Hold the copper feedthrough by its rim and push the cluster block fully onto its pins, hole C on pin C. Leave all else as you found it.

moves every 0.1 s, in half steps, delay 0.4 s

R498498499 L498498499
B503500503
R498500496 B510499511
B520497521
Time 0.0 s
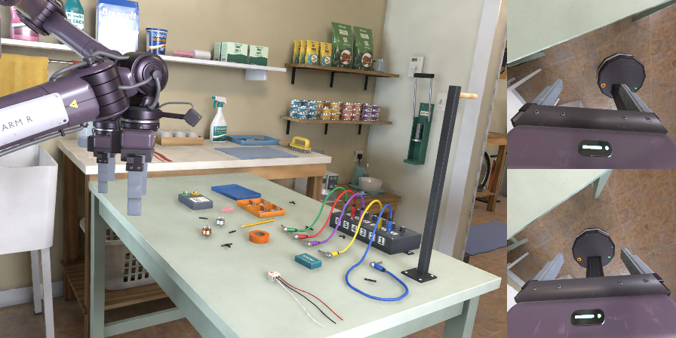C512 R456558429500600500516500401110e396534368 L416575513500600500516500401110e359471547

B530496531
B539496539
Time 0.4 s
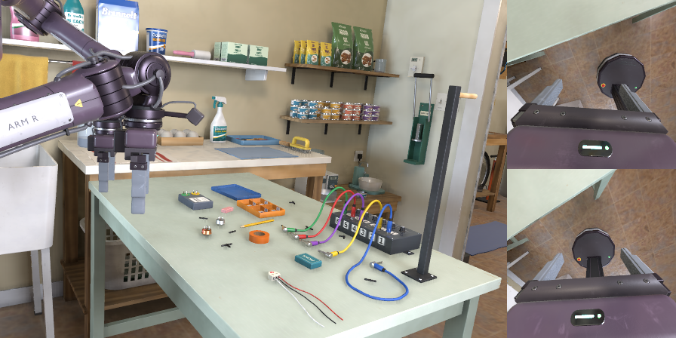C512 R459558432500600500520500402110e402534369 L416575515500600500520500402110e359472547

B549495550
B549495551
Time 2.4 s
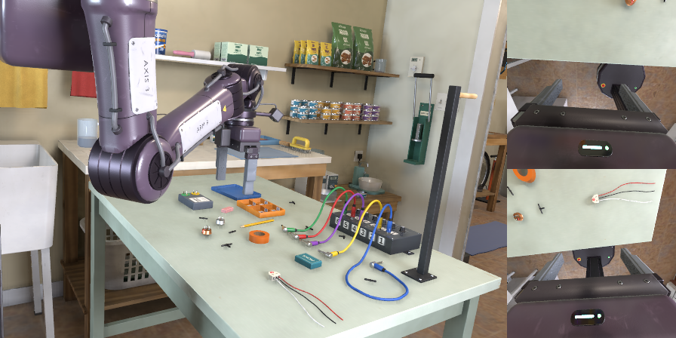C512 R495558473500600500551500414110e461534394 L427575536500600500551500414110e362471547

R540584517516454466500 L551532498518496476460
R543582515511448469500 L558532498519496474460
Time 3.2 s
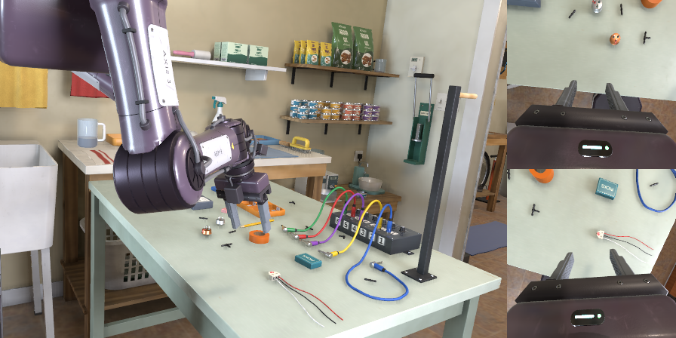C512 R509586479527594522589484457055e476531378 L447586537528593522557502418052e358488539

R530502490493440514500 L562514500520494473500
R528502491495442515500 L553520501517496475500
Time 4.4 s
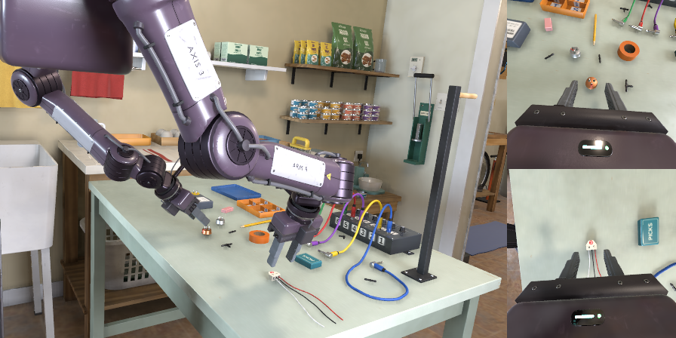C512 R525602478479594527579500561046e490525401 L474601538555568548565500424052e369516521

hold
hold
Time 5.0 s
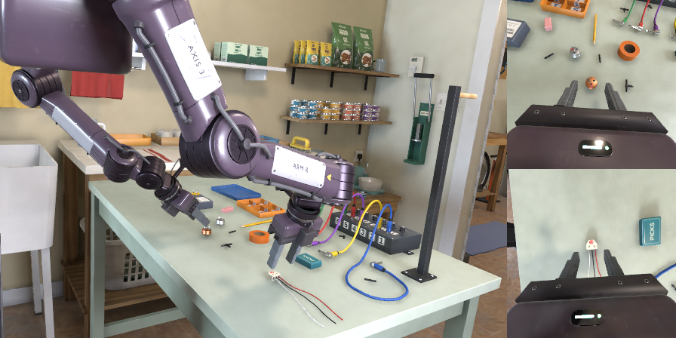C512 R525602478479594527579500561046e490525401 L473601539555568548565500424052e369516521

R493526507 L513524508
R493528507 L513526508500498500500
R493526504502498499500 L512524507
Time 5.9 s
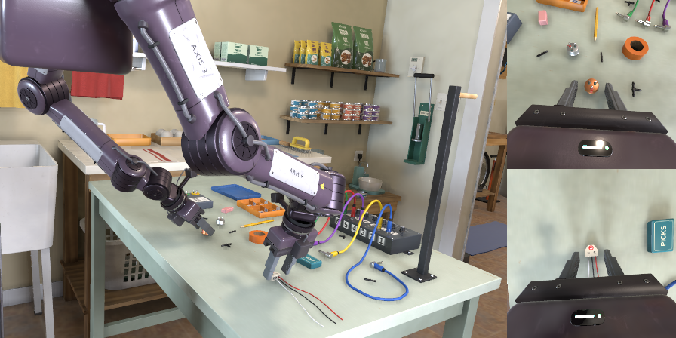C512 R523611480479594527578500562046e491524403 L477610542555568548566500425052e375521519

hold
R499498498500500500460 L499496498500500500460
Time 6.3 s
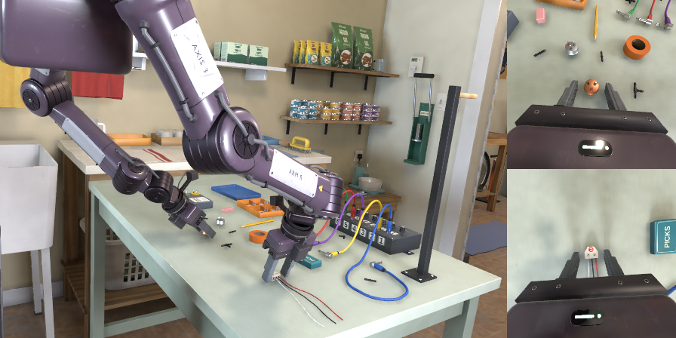C512 R523612481479594527579500562046e491524403 L478611542555568548566500425052e376521518

hold
R501498497500500500468
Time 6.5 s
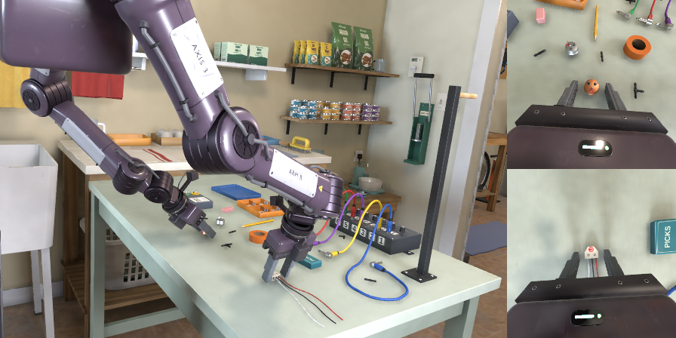C512 R523612481479594527579500562046e491524404 L478611542555568548566500425052e375521518

L499498498502500499464
R499498498
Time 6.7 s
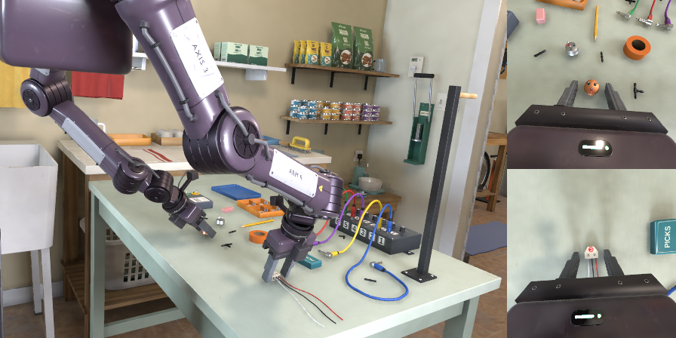C512 R523612481479594527579500562040e491524404 L478611542555568548566500425052e375521518

L498498497500500500500
hold
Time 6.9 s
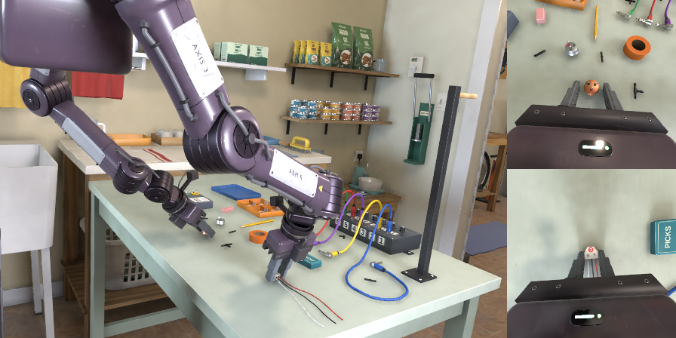C512 R523612481479594527579500562025e491524404 L478610542555568548566500425030e375521519

L499498498
hold
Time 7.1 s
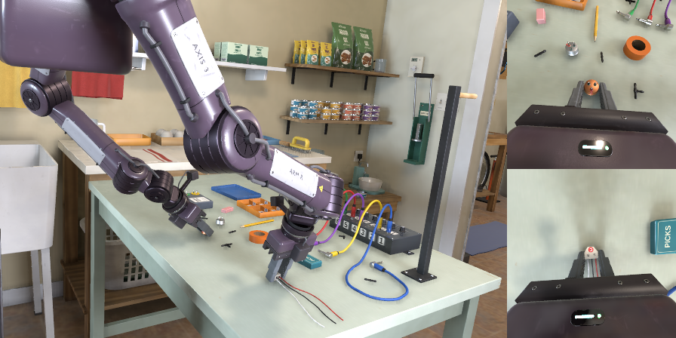C512 R523612481479594527579500562025e491524404 L478610542555568548566500425028e375521518

hold
R498490497 L503478493499504503500
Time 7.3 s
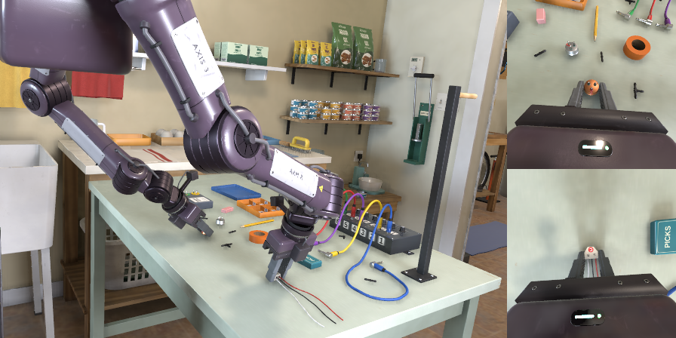C512 R523612481479594527579500562025e491524404 L478610542555568548566500425028e375521518

R498482497 L507460486499510506500
R499478498 L518460469497522509500
R497474499 L526468452495534515500
R497472499 L532478443495542518500
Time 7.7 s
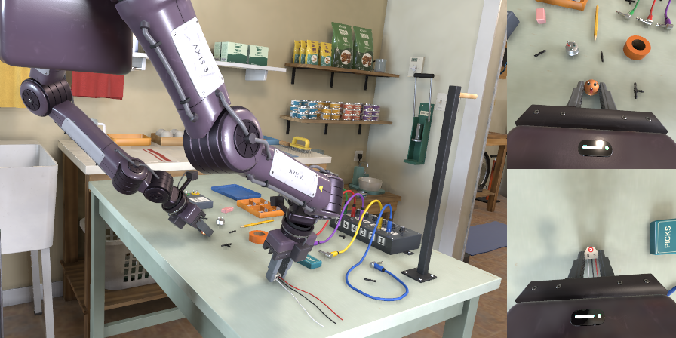C512 R523612481479594526579500562025e491524404 L478610542555568548565500424028e375520519

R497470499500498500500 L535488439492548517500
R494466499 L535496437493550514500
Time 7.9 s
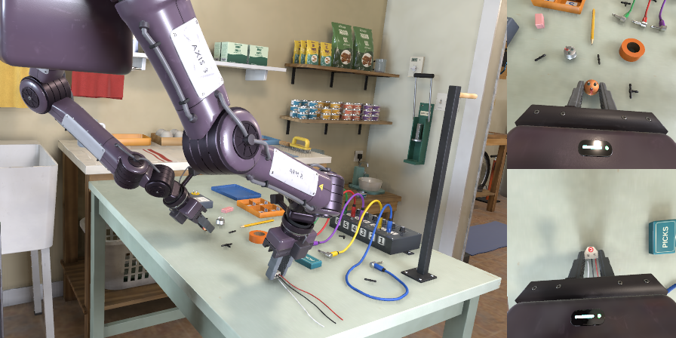C512 R523610481479594527579500562025e491524403 L479605540556570544561501421028e373518522

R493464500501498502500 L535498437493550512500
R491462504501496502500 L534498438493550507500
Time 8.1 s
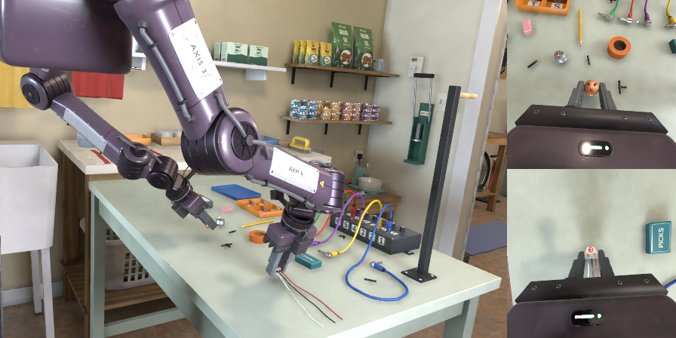C512 R523607481479594527579500562025e490525403 L483602534557575535549503413028e374516525

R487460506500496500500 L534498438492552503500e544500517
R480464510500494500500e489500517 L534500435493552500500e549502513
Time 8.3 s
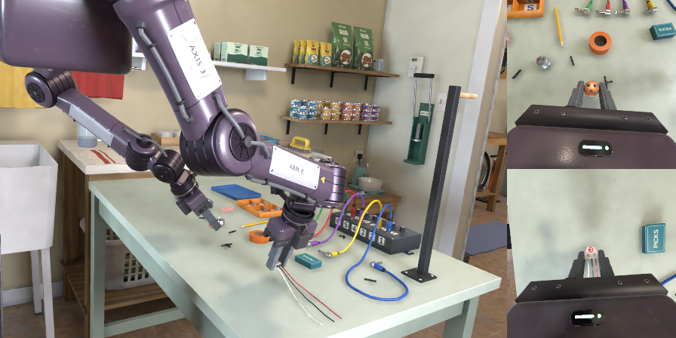C512 R522603481479594526578500562025e490525402 L487601528557579522532503405027e376515527

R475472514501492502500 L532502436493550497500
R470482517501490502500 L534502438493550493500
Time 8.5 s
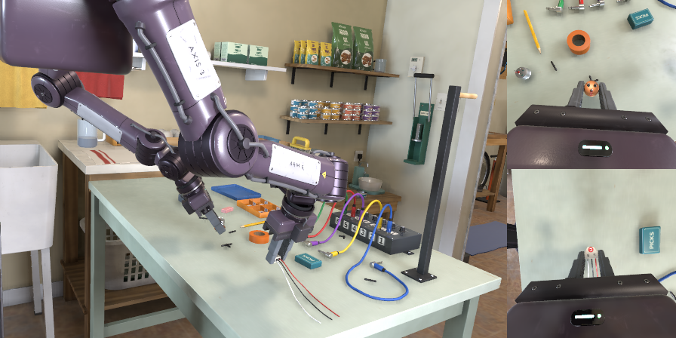C512 R522599481478594527578500563025e490525403 L491601521557581509513502401027e380516529

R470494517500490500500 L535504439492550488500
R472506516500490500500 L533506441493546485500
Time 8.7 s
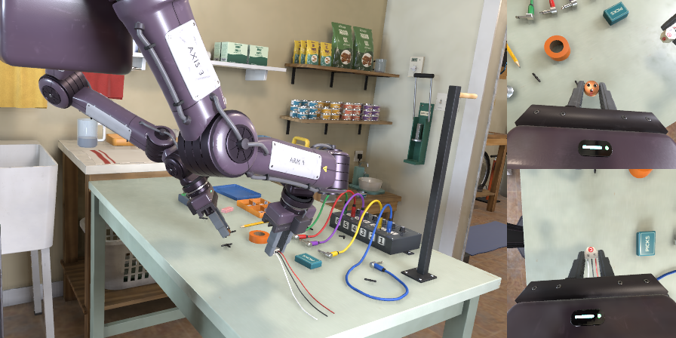C512 R520595483478594526576500564025e488525404 L495601514557582495493500400027e385516530

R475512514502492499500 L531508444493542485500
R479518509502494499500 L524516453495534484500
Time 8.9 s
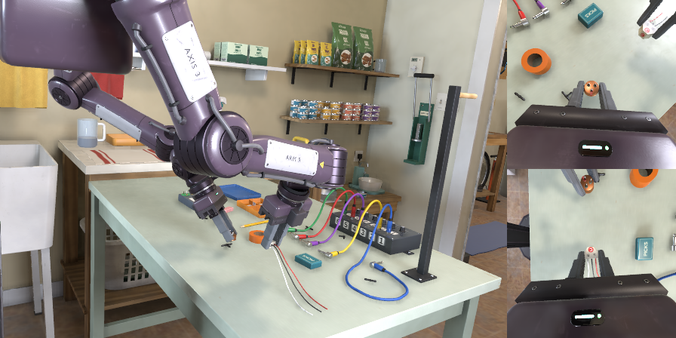C512 R517592485477594526574500567025e487525406 L498602507556581482473497404027e391517531

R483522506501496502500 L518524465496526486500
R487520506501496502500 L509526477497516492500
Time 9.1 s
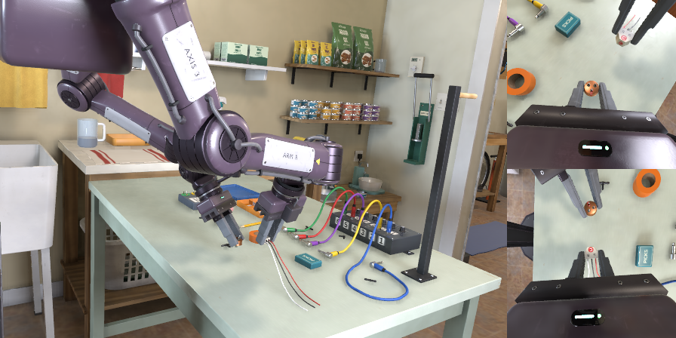C512 R514593487476594525572500570025e487525407 L502603501556577469455496411027e396518530

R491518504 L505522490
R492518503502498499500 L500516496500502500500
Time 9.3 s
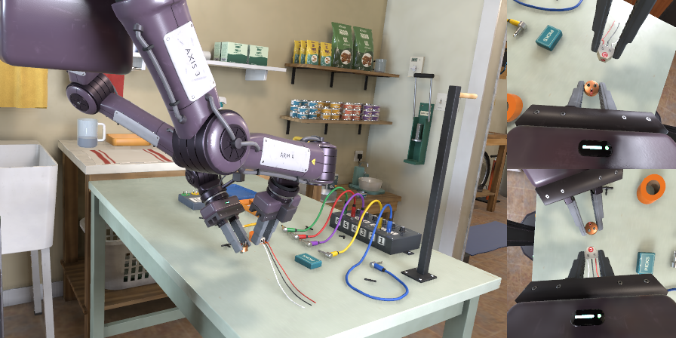C512 R511594488475594524569500572025e486525407 L506604495555573458442497419027e402519529

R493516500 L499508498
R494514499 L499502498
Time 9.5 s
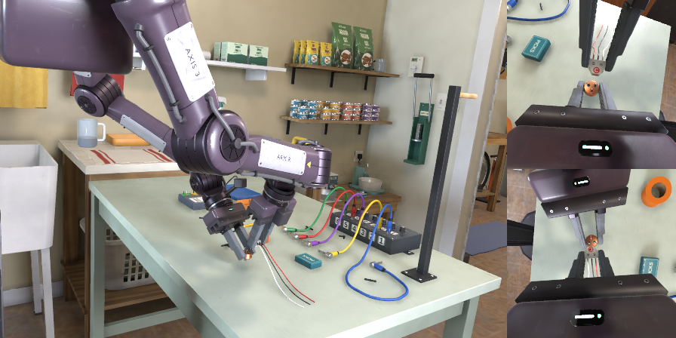C512 R510597489474593524568500573025e486525408 L508607492554570453435499424027e406520527

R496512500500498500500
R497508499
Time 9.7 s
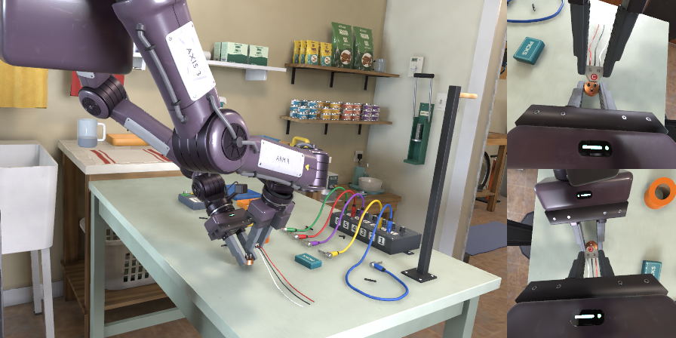C512 R509599490474593524568500574025e486525408 L508610491553569452434499425027e407520526

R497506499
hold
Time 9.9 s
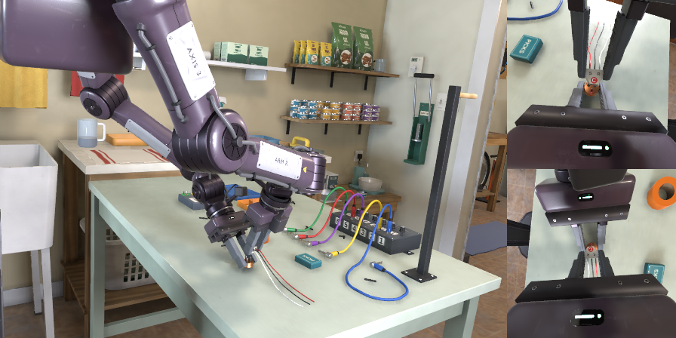C512 R508601490474593524567500574025e486525408 L508611491553569451433499425027e408520526

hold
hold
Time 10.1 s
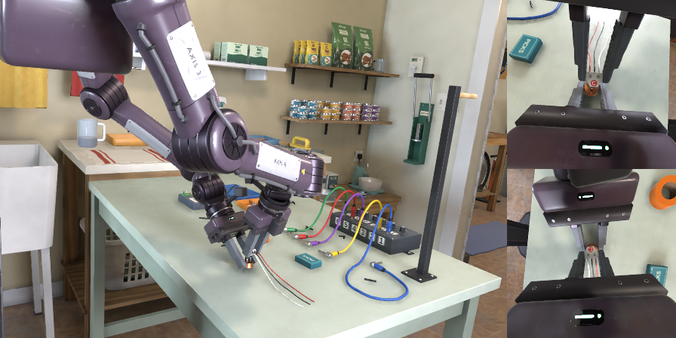C512 R508603491474593524567500575025e487525409 L508611491553569451433499425027e408520526

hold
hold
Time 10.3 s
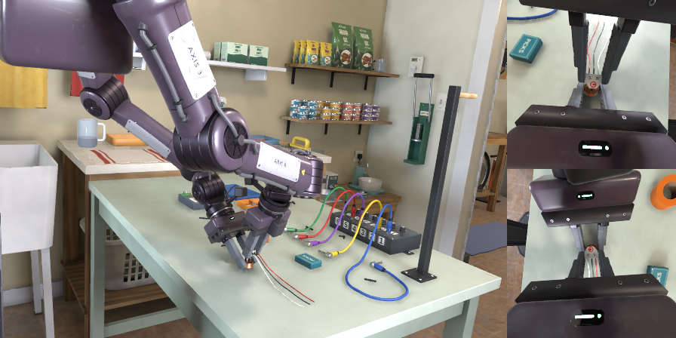C512 R508604491474593524566500575025e487525409 L508611491553569451433499425027e408520526

R499500498504500502500
R497500499507500507500
R496500498508500509500
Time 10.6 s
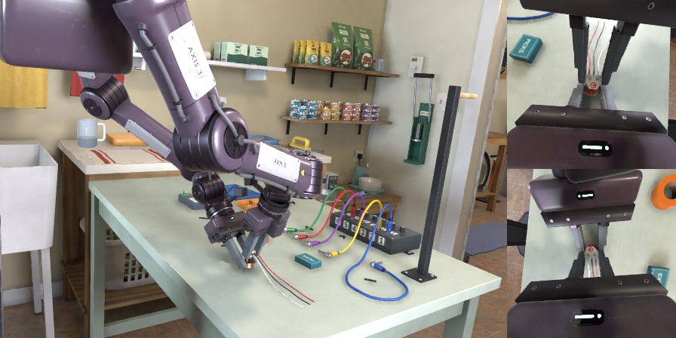C512 R508603491474593524566500575025e487525409 L508611491553569451433499425027e408520526

R497498499509500511500
R499500498508500509500
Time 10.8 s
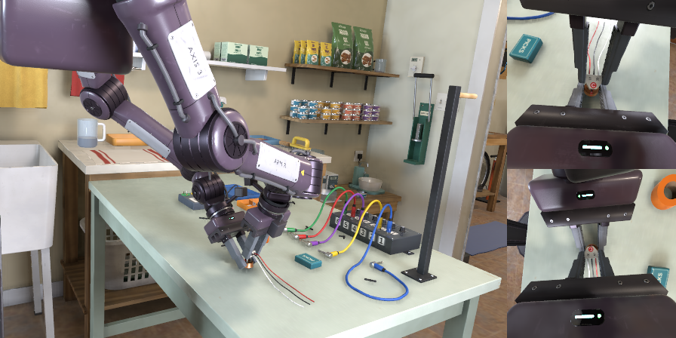C512 R508604491473593525566499575025e487525408 L508611491553569451434499425027e408520526

R500498500508500509500
R499498498507500507500
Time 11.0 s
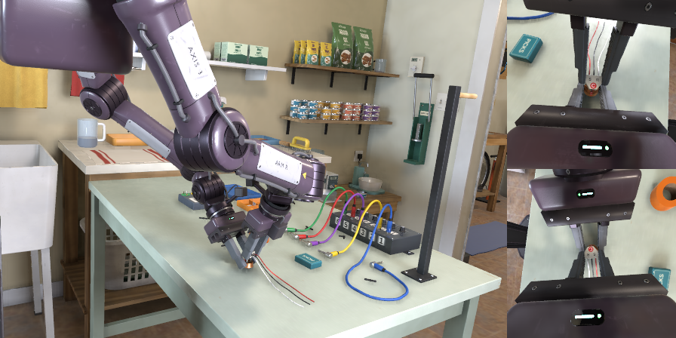C512 R508604491470591528567500575025e487524408 L508611491553569451434499425027e408520526

R497498499503500505500
hold
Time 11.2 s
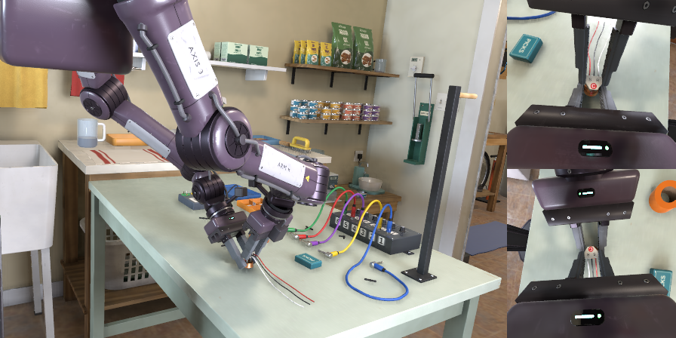C512 R508604491466589530567500575025e488524409 L508611491553569451434499425027e408520526

hold
R498498497
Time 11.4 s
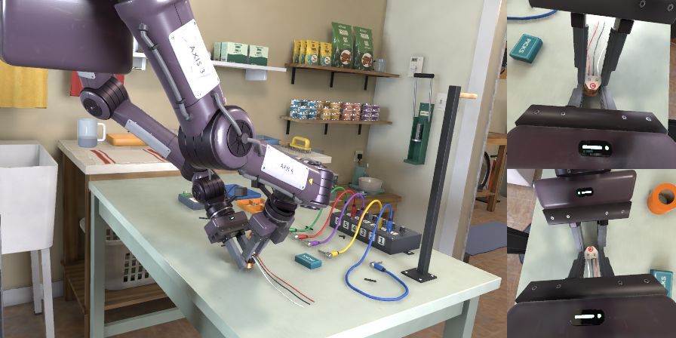C512 R508604491463587533567500575025e489523409 L508611491553569451434499425027e408520526

hold
hold
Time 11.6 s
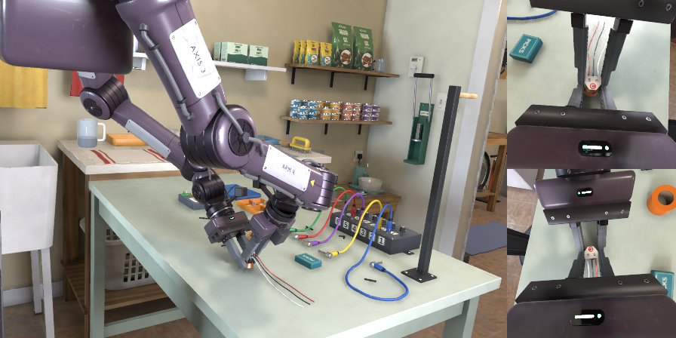C512 R508604491462587533567500575025e489523410 L508611491553569451434499425027e408520526

R501500497503500501500
R500502496
R498502497
R499502498
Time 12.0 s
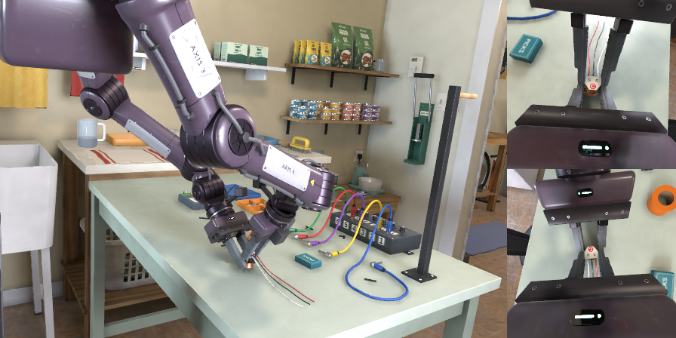C512 R508604491462587533567500575025e489523410 L508611491553569451434499425027e408520526

R499502498
R498504497
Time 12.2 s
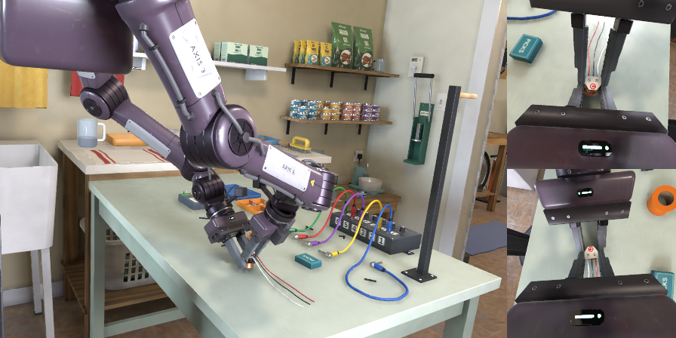C512 R508604491462586534567500575025e489523409 L508611491553569451434499425027e408520526

R497506495
R497506495
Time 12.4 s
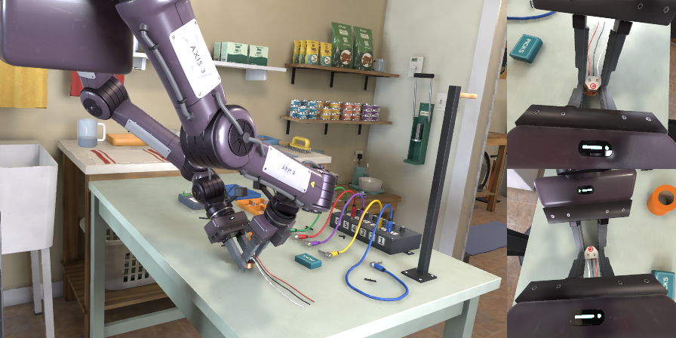C512 R508605491462586534567500575025e489523409 L508611491553569451434499425027e408520526

R496510493
R496512493
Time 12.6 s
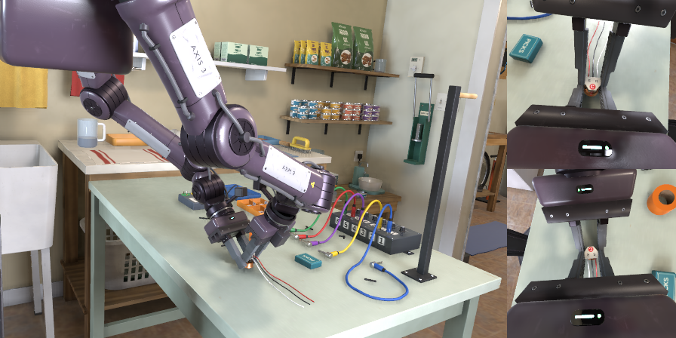C512 R508605491462586534567500575025e489523410 L508611491553569451434499425027e408520526

hold
hold
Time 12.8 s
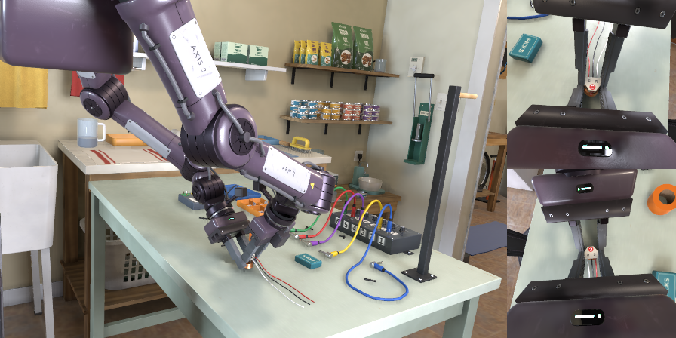C512 R508606491462586535567499575025e489523409 L508611491553569452434499425027e408520526

R496508493497500499510
R497506495500500500507
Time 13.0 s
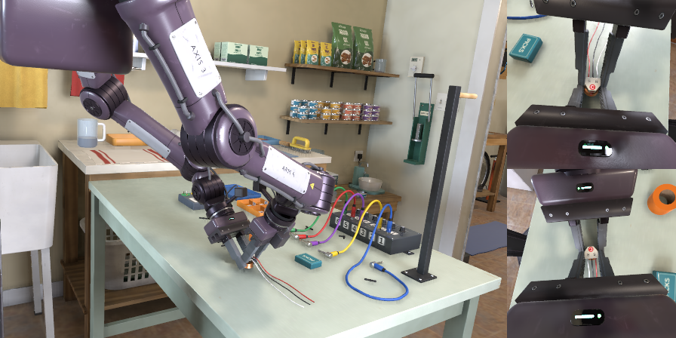C512 R508606491462586535567499575025e489523410 L508611491553569452434499425027e408520526

R497504495
R498500497
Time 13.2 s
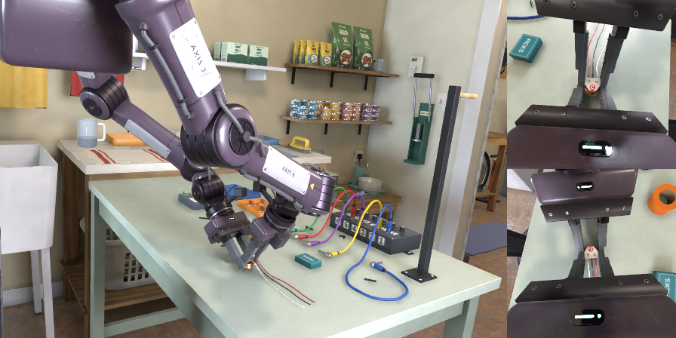C512 R508606491462586535567499575025e489523410 L508611491553569452434499425027e408520526

R498498497500500500500
R497494499
R496486500
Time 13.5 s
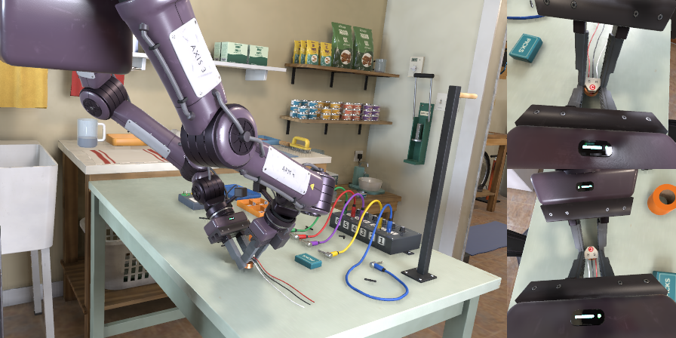C512 R508606491462585536567499574033e489523409 L508611491553569451433499425027e408520526

R494478502
R491480504
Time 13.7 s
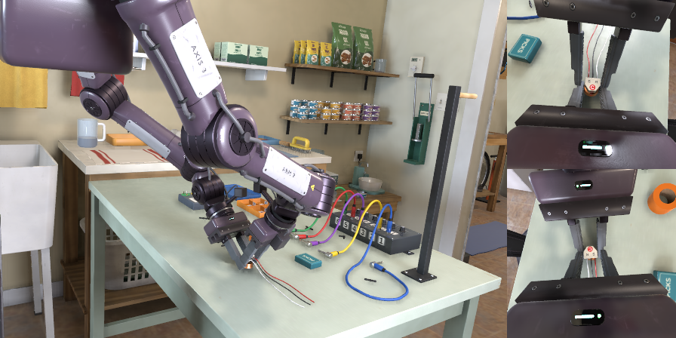C512 R508606491462585535567499575032e489523409 L508611491553569451433499425027e408520526

R488486508
R492492505
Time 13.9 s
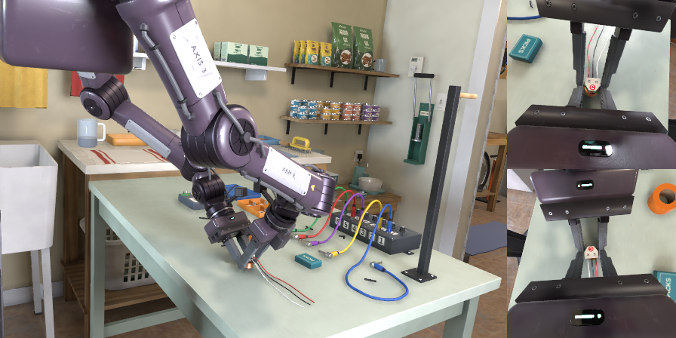C512 R508606491462585536567499574032e489523409 L508611491553569451433499425027e408520526

R496496500
hold
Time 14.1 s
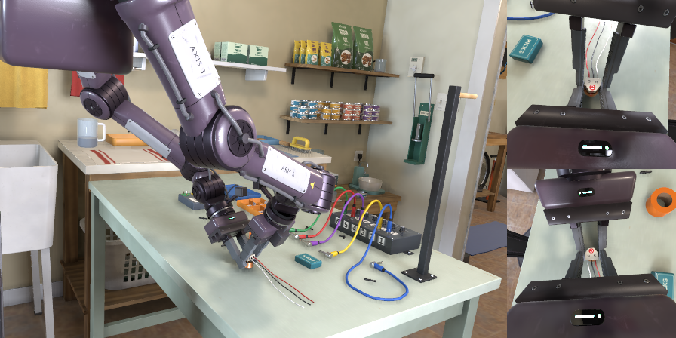C512 R507603492462585535567499574032e488524409 L508610491553569451434499425027e408520526

hold
hold
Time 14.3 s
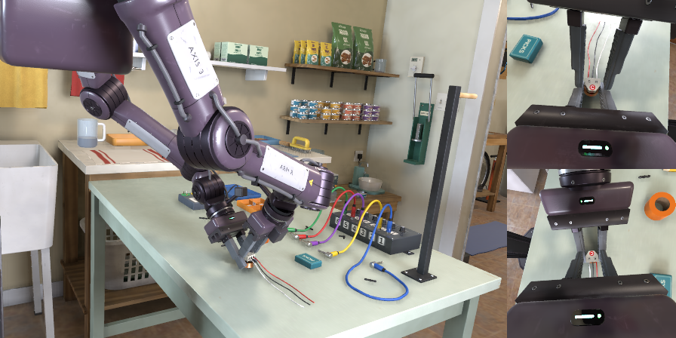C512 R506602493462585536567499574032e488524409 L508611491553569451434499425027e408520526

R498498497500500500468
hold
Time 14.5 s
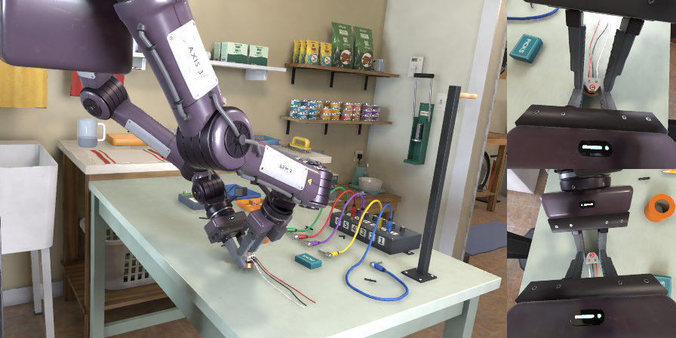C512 R506602493462585535567499574032e488524409 L508611491553569451434499425027e408520526

R499498498
hold
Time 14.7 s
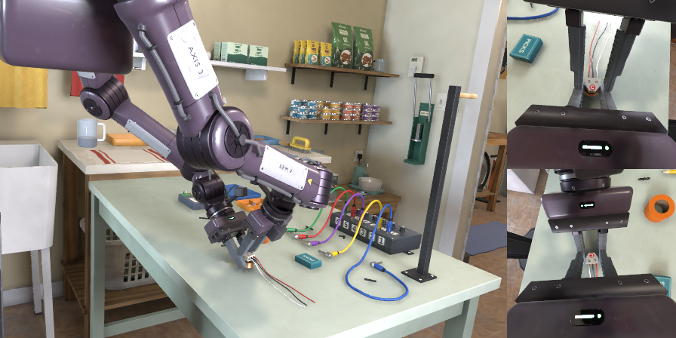C512 R506602493462585535567499574032e488524409 L508611491553569451434499425027e408520526

hold
hold
hold
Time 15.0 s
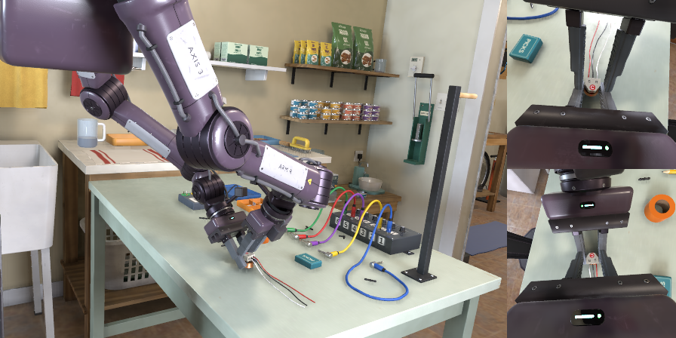C512 R506602493462585535567499574024e488524409 L508611491553569451433499425027e408520526

hold
hold
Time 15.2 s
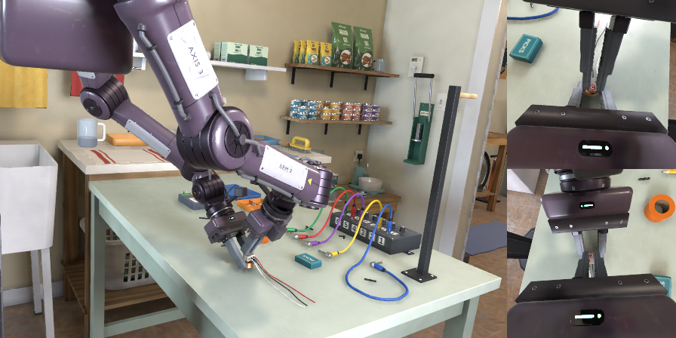C512 R506602493462585535567499574000e488524409 L508611491553569451434499425027e408520526

hold
R498500497
R498504497
R497510495
R496514493
R495520492
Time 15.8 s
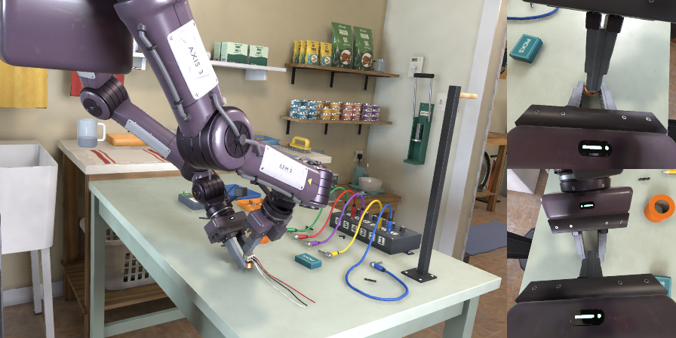C512 R506602493462585535567499574000e488524409 L508611491553569451434499425027e408520526

R492524491
R491528489
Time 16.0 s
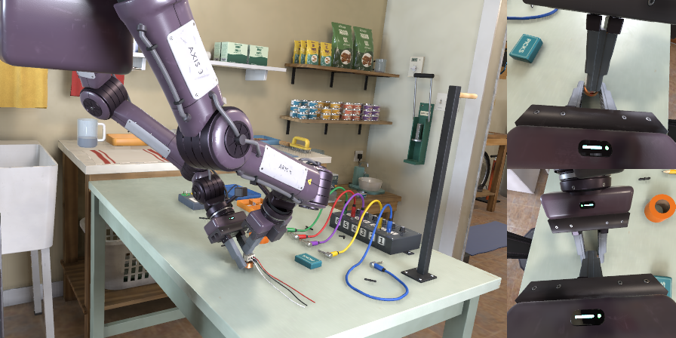C512 R505603493462585536567499575000e488524409 L508611491553569452434499425027e408520526

R490532488
R490536488
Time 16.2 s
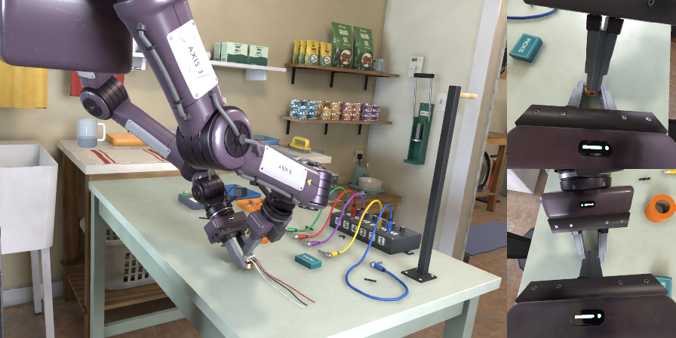C512 R505603493462585536567498575000e488524409 L508611491553569452434499425027e408520526

R489538486
R489536486
